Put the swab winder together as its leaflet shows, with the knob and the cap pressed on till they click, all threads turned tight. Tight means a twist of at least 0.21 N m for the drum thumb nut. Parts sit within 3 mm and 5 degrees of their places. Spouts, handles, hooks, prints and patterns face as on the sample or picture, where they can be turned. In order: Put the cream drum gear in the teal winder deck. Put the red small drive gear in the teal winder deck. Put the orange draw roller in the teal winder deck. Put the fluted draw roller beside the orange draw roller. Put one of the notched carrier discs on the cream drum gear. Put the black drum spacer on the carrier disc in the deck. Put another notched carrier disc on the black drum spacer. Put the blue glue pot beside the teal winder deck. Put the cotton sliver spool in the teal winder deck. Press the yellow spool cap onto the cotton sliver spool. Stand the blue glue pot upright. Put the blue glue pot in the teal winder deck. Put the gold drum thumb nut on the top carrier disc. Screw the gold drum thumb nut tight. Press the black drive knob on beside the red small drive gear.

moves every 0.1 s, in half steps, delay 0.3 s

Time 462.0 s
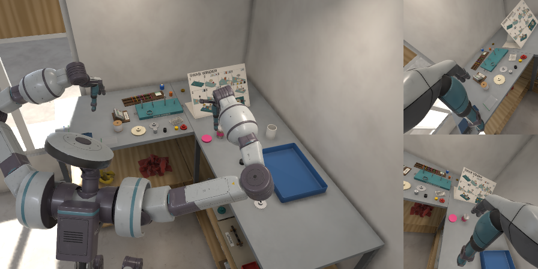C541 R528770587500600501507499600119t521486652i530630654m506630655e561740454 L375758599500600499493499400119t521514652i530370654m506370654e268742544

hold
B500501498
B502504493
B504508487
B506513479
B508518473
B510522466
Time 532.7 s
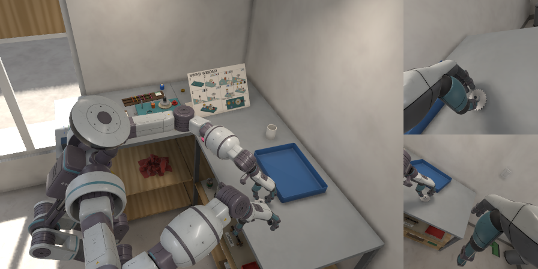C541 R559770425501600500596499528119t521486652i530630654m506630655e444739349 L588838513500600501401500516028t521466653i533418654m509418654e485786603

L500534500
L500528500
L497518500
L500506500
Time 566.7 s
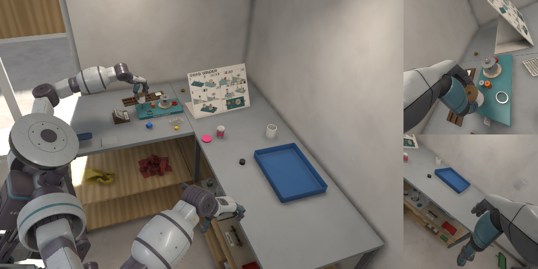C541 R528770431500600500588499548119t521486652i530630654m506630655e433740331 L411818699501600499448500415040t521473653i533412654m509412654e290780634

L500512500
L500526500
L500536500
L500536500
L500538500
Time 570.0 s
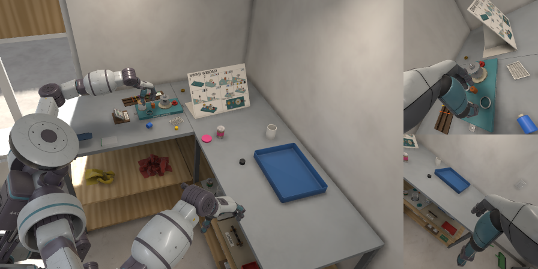C541 R528770431500600500588499548119t521486652i530630654m506630655e433740331 L425821688500600499442499419056t521480653i534404655m509404654e299780636

L589526435500510500500t500501500i500501500m499500500e571506504
L589526435500512500500t500497500i500502500m500501500e571506501
L584534436500512500500t500501500i500502500m500501500e573512500
L582534440500512500500t500496500i500505500m500504500e566510497
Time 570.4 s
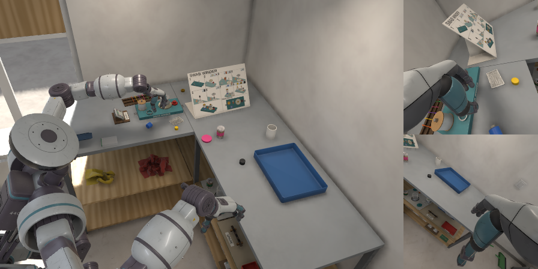C541 R528770431500600500588500548119t521486652i530630654m506630655e433740331 L444825675499600499435499424040t521472653i534413655m509412654e312781638

L573540444500510500500t500496500i500504500m500504500e565514496
L559536455500508500500t500495500m500504500e546514495
L540534470502506499500t500498500i500502500m500501500e532512496
L519524485t500494499i500504499m500503499
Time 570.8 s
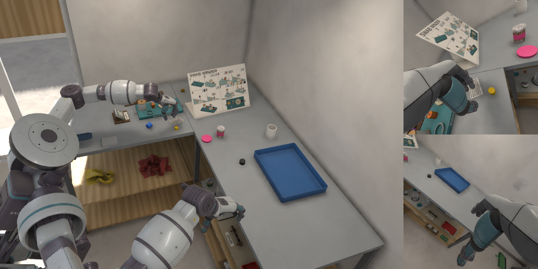C541 R528771431500600500588499548119t521486652i530630654m506630655e433740332 L461832662499600499429499429036t521471653i534416655m509414654e327782638

L505510496499502498500t500501500i500501500m500499500
L500500500t500497500i500501500m500502500
Lt500501501i500498501m500500501
L500502500i500498500
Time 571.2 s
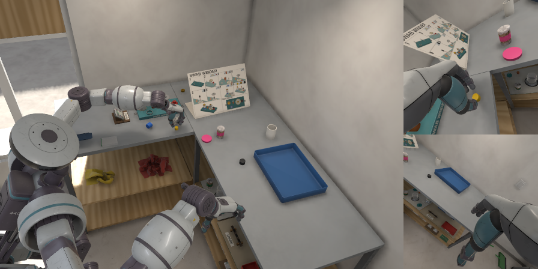C541 R528770431500600500588499548119t521486652i530630654m506630655e433740331 L470839655499600500426499433028t522466653i534419655m509417654e336785637

L500514500t500501500
L501526502
L501532502
L500530500
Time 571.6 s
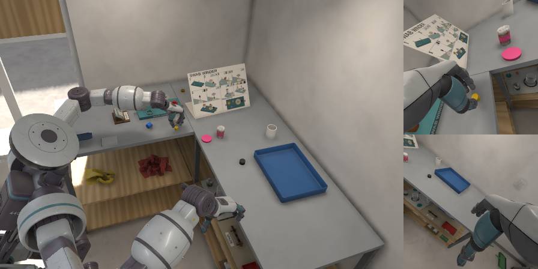C541 R528770431500600500588499548119t521486652i530630654m506630655e433740331 L471839655499600499426499433027t522465654i534419655m509418654e335785637

L499520498
L500506500502500499500
hold
hold
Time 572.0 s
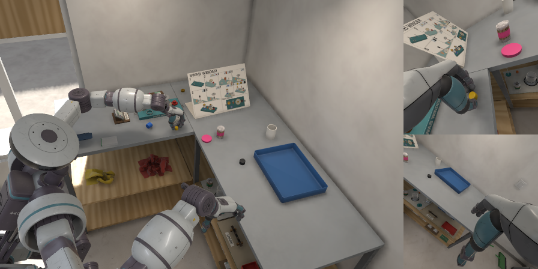C541 R528770431500600500588499548119t521486652i530630654m506630655e433740331 L471845655499600499426499433028t522466653i534418655m509417655e335787637

Lt500498500i500502500m500502500
Lt500495500i500505500m500505500
Lm500505500
Lt500496500i500505500m500505500
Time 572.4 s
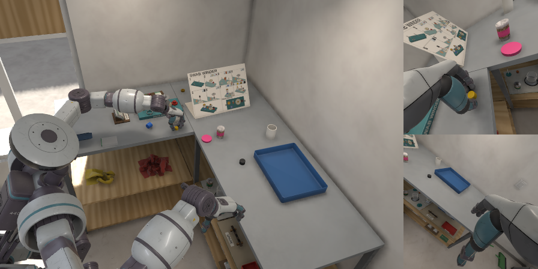C541 R528770431500600500588499548119t521486652i530630654m506630655e433740331 L471845655500600500426500433028t522466653i534418655m509417655e335788637

Lt500496500i500505500m500505500
Lt500501500i500502500m500505500
Lt500499500m500501500
Lt500494498i499502499m500502498
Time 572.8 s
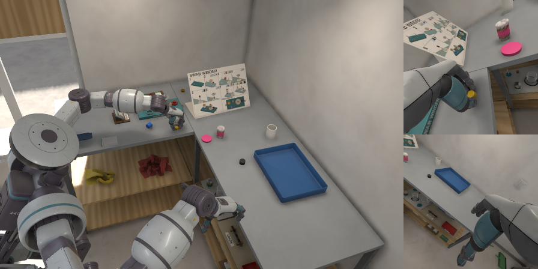C541 R528770431500600500588499548119t521486652i530630654m506630655e433740331 L471845655500600500426500433018t522461653i534423655m509423655e335788637

Lt501488497i499504499m500502498
Lt501490498
L500498500m500504499
L498484501t500492498i499505498
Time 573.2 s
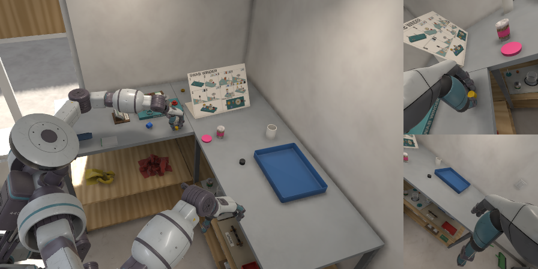C541 R528770431500600500588499548119t521486652i530630654m506630655e433740331 L471845655500600500426500433016t522461653i534424655m509425654e335788637

L494466505500498500500
L475452517500496500500
L454448532500494500500t501491497e461476505
L434450548500494500500e444476505
